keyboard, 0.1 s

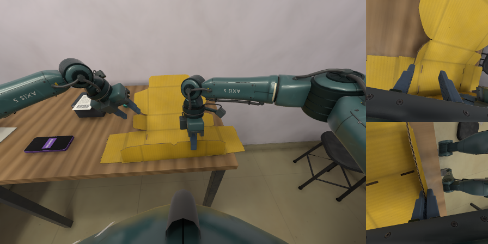R 37 423 317, 3 96 -28, 9 -28 -96, 3. L -193 354 413, 36 89 29, 92 -38 3, 50. Base. Head 0 44. Camera 476, 0 70 72, 100 0 0

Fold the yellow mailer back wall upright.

R> d1 f2 w3 k6 e1 l1 x3
